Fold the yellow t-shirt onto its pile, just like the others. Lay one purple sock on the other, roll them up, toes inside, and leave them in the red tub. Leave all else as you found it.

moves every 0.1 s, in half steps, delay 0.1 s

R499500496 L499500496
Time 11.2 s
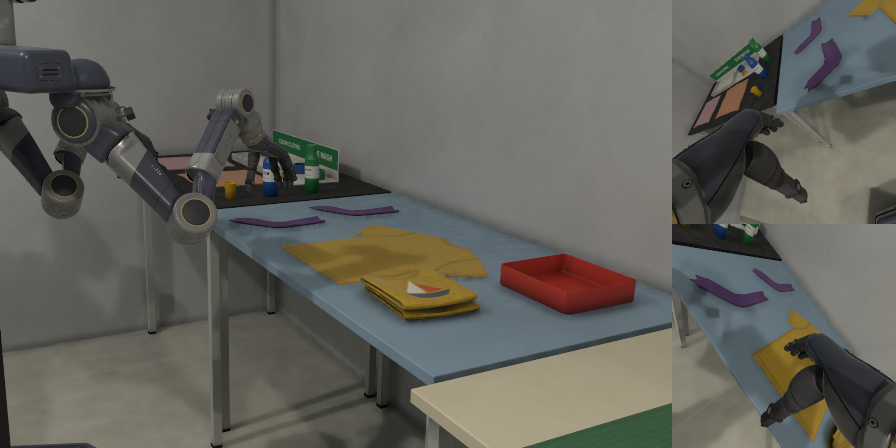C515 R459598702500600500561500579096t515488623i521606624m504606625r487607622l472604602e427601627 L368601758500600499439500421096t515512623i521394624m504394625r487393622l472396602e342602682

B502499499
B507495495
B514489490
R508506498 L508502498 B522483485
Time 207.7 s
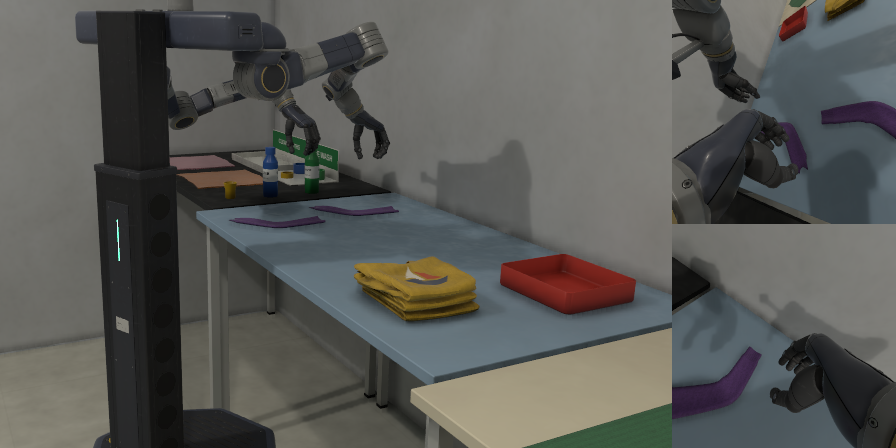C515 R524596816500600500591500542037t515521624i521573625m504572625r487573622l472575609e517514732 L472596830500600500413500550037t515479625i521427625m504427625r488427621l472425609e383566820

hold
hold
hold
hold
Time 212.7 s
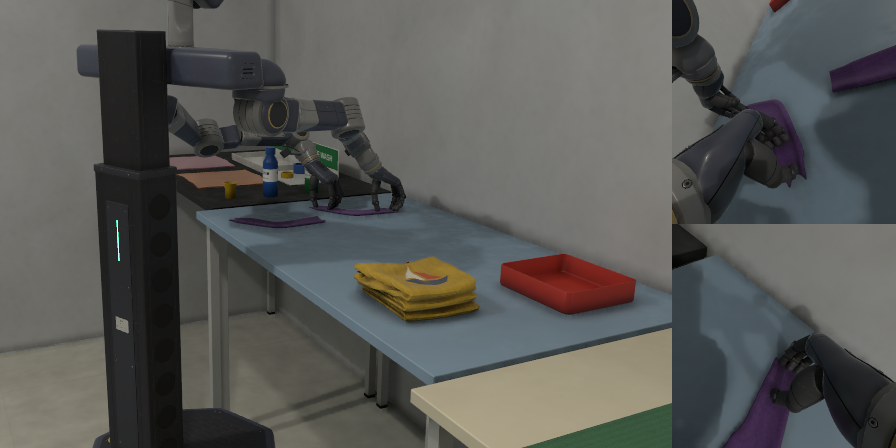C515 R540640833500600500591500542037t515521624i521573625m504573625r487573622l472575609e506561748 L492639835500600500414500551037t515479625i521428625m504427625r488427621l472425609e403586814

R497502497t500505500i500496500m500496500r500495500l500494500 L499504496t500494500i500505500m500504500r500504500
R495502495m500496500r500495500 L501506496i500506500m500505500r500504500l500505500
R495502495t500504500i500496500m500496500r500495500l501495500 L501506496t500495500i500507500m500505500r500504500l500505500
R496502495t500504500i500496500m500496500r500495500l501495500 L499504496t500495500i500506500m500505500r500504500l500505500
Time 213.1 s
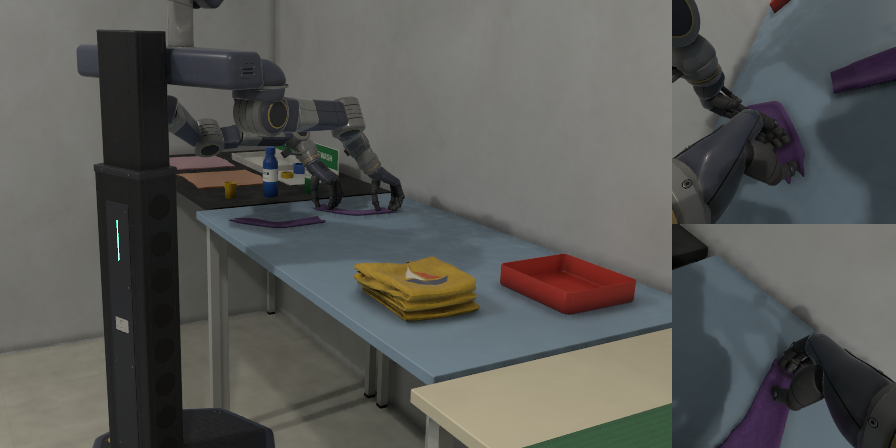C515 R539640833500600500591500542029t515525624i521570625m504569625r487568622l472570609e506561748 L492639834500600500414501551027t515474625i521432626m504432625r488431621l472430609e404586814

R495502495t500504500m500496500r500495500l500495500 L499506496t500495500i500506500m500505500r500504500l500505500
R494502493t500504500i500496500m500496500r500495500l500495500 L501506498t500495500i500507500m500505500r500504500l500506500
R494502493t500504500i500496500m500496500r500495500l500496500 L501504498t500495500i500506500m500505500r500504500l500506500
R495502495t500504500m500496500r500495500l500495500 L499506496t500495500i500507500m500505500r500504500l500506500
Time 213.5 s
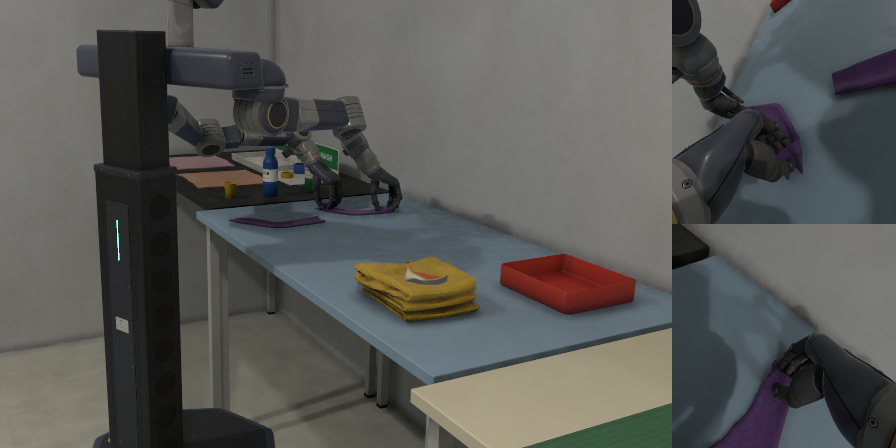C515 R538640833500600500591500542020t515529624i521565625m504564625r487562622l472563609e507560747 L493639833500600500414501551014t515468625i521439626m504438625r488436621l472436609e405585814

R495502495t500504500i500496500m500496500r500495500l500495500 L499506496t500495500i500507499m500505500r500504500l501506500
R495502495t500504500i500496500m500496500r500494500l500495500 L501506496t500495499i500507499m500505500r500504500l501506500
R494502493t500505500i500496500m500496500r500494500l500495500 Lt500495499i500507499m500505500r500504500l500506500
R494504493t500505500i500496500m500496500r500494500l500495500 L501504498t500495500m500504501r500504500l500506500
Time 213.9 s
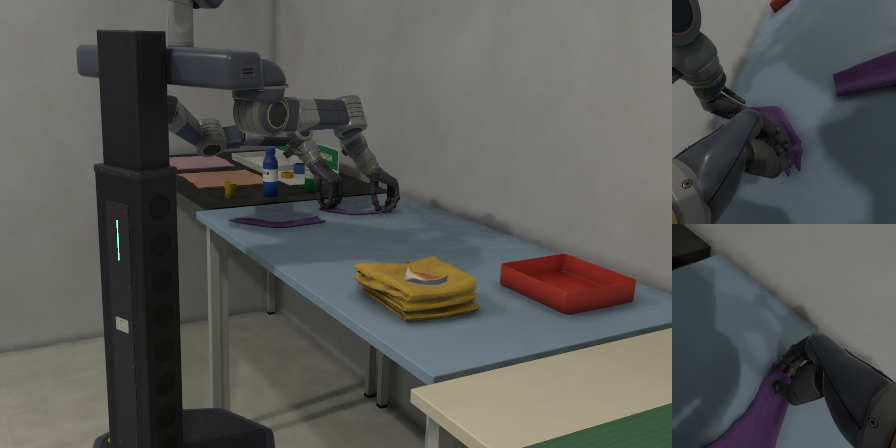C515 R538640832500600500591500542011t515533624i521560625m504559625r487555622l472557609e507560747 L494639833500600500414500551002t515463624i521447625m504445625r488441621l473444610e406585813

R493504496t500505500i500496500m500496500r500494500l500495500e495498504 L501504496i500505499m500504500r500504500l500506500
R493502496t500505500i500496500m500496500r500494500l500495500 L501504496t500494500i500505499m500505500r500504500
R495504495t500505500i500496500m500496500l500495500 Lt500498499m500505500r500504500
Rt500505500i500496500m500496500 Lt501489497m500502499r500508500
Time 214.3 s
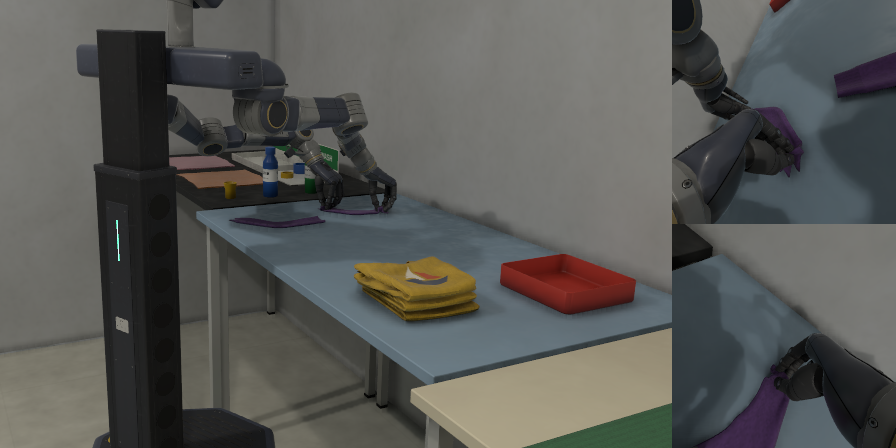C515 R536640832500600500591500543001t515539625i521556625m504554625r487548622l472551609e507558747 L495639832500600500414500551000t514463626i522449626m504450626r488446621l472450610e407585813

Rt500506500i500495500m500496500 L498506499500500500500t503476491i498511496m500505497
Rt500507499i500495499m500495500 Lt504464484i498516492m500507495
R499504496t500502499i500494499m500495500 Lt505462482i498519491m501508495
Rt500505498i499497499m500499499
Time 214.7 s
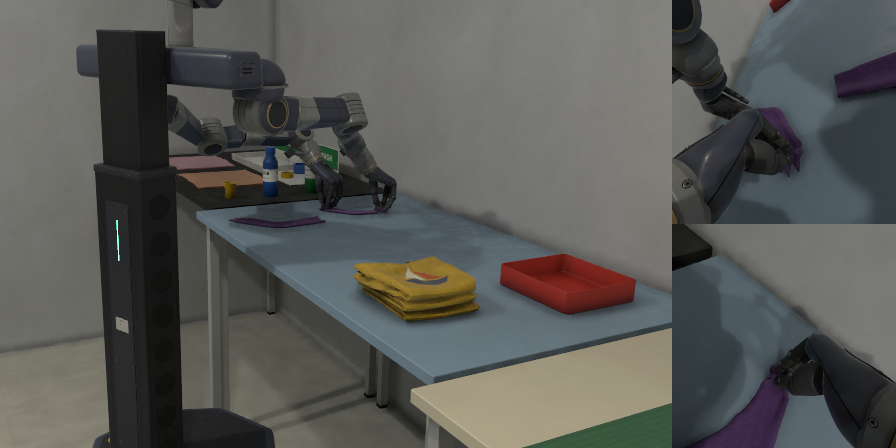C515 R536639832500600500591499542000t515540626i522554626m504551626r487546622l472549609e507558747 L495639832500600500414500552000t514462625i520449626m503451625r488453621l472451610e407585813

Rt501517494i499491497m501496498
Rt503530488i498486494m501494496
Rt504537482i498481491m501491495 Lm499509495
R499500496 L498502499
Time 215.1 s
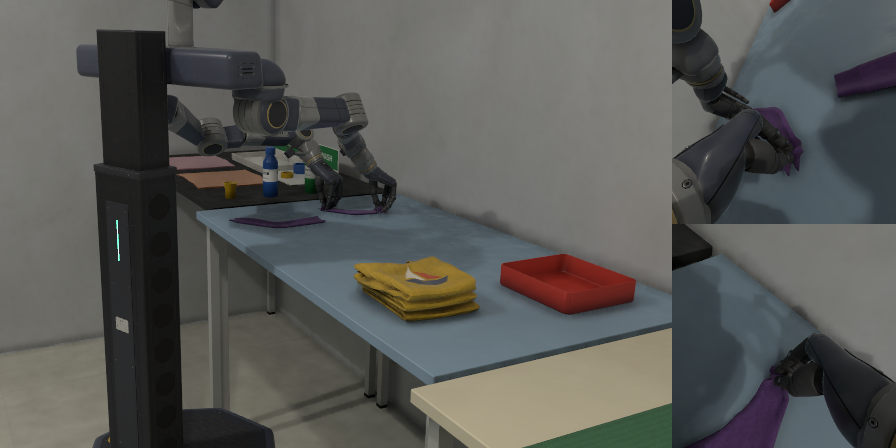C515 R536640832500600500591500543000t515541625i521553626m504550626r487546622l472549609e507558747 L495639833500600500414500552000t514461625i520449626m506450625r488453621l472451610e407585813

R499494496 L498496499
R498486499 L496488499
R498478499 L495478497
R495472497 L493472498
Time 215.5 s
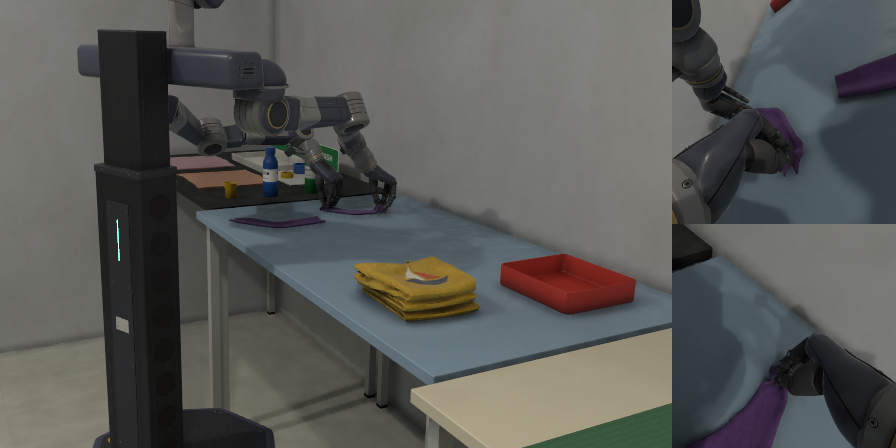C515 R536638832500600500591500542000t515542625i523553626m503550625r487546622l472549609e508557746 L495638833500600500414500551000t514460625i520449626m504450625r488453621l472451610e406585813

R493470498 L491472498e494486510
R491470498 L491472498
R489474499 L490472501
R485472500 L485472500
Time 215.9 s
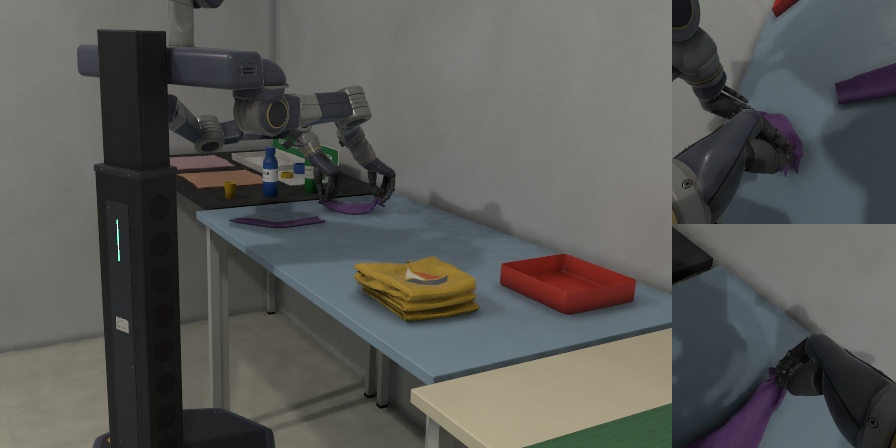C515 R535632832500600500591500542000t515542625i523553626m503550625r487546622l472549609e509553745 L493632833500600500414500552000t514460625i520449626m504450625r488453621l472451610e404583815

R484472500 L482472501
R480474502e493482504 L479474500
R475474501 L475476501
R471478502 L473480501
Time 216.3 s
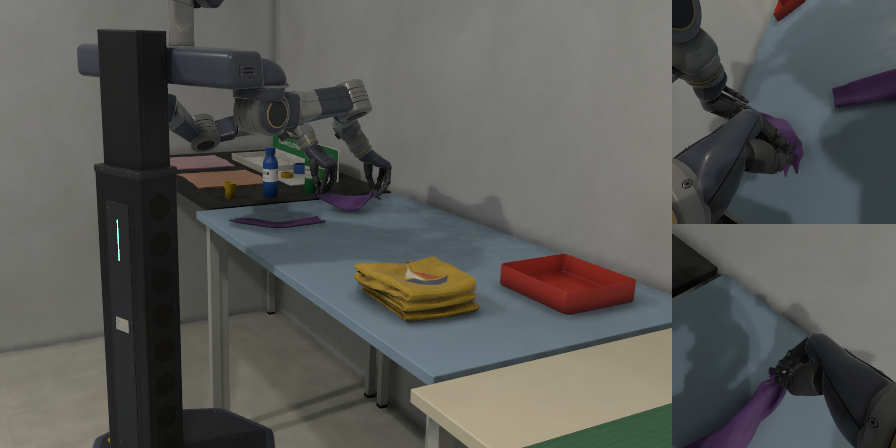C515 R531626832500600500591500542000t515542625i523553626m503550625r487546622l472549609e509549745 L490626833500600500414500552000t514460625i520449626m504450625r488453621l472451610e400582817

R472480504 L474480503
R473482501 L474482503
R475486501 L475486501
R480488502 L477490500
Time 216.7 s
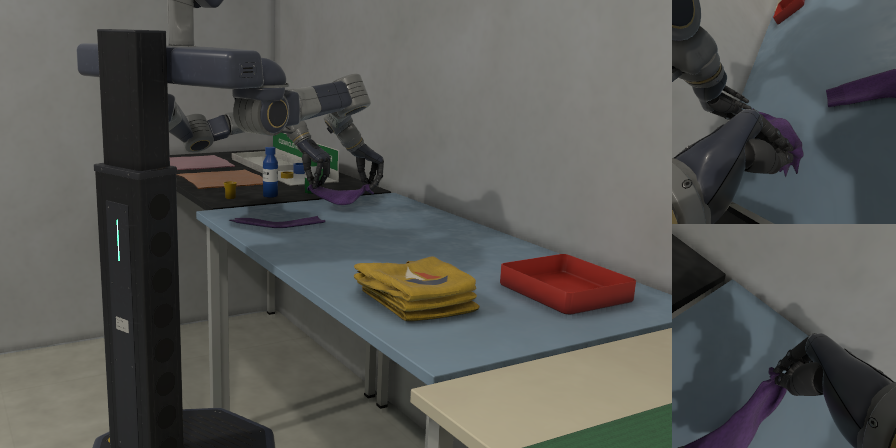C515 R525622833500600500591500542000t515542625i523553626m503550625r487546622l472549609e508546746 L484622834500600500414500551000t514460625i520449626m504450625r488453621l472451610e395583819

R484490500 L482492501
R487494499 L489494499
L495496497
hold
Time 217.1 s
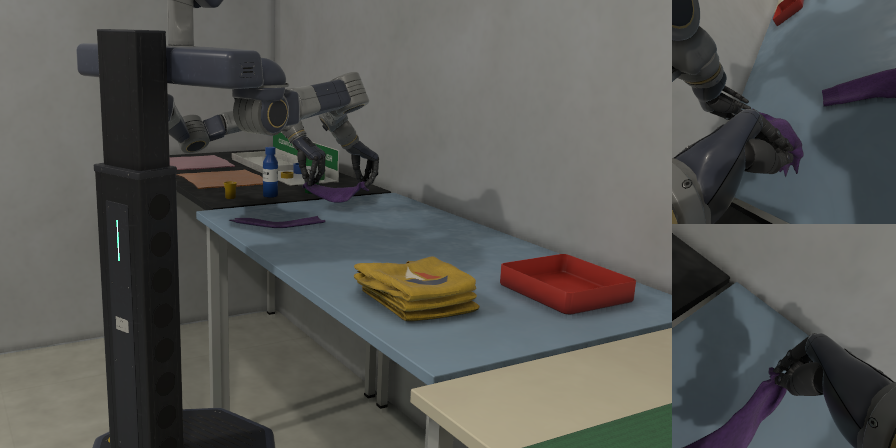C515 R522621834500600500591500542000t515542625i523553626m503550625r487546622l472549609e507545747 L481621835500600500414500552000t514460625i520449626m504450625r488453621l472451610e391584820

hold
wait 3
B497499500
B488496498
B474491496
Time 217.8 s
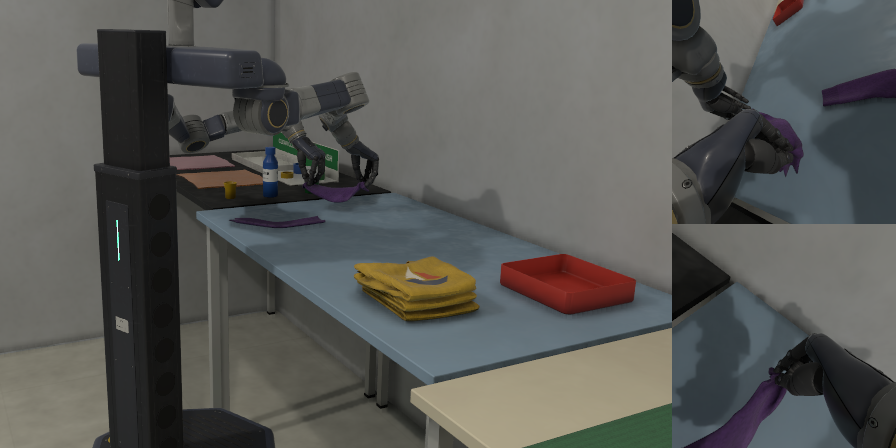C515 R522621834500600500591500542000t515542625i523553626m503550625r487546622l472549609e507545746 L481621835500600500414500552000t514460625i520449626m504450625r488453621l472451610e391584819

B461487494
B451484492
B447483491
B448483491
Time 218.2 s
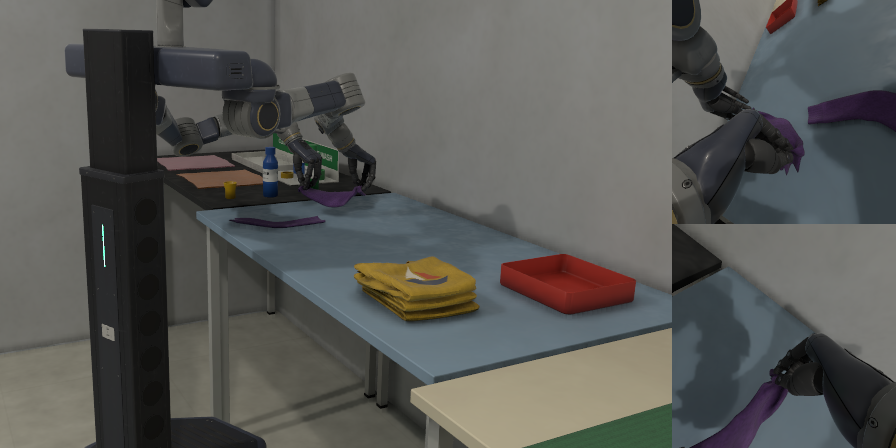C515 R519621815500600500591500541000t515542625i523553626m503550625r487546622l472549609e503544728 L477620817500600500415500553000t514460625i520449626m504450625r488453621l472451610e387584804

B454485492
B463488494
B475492496
hold
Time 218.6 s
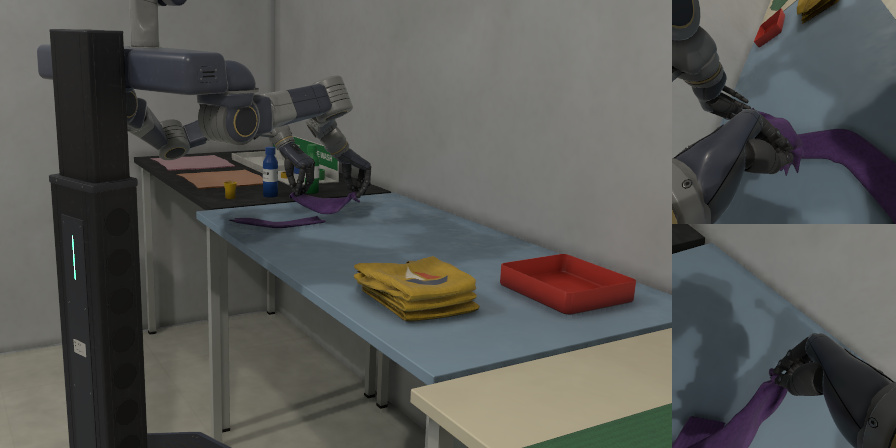C515 R515620791500600500592500539000t515542625i523553626m503550625r487546622l472549609e495545706 L473620794500600500417500555000t514460625i520449626m504450625r488453621l472451610e383584783

hold
hold
hold
hold
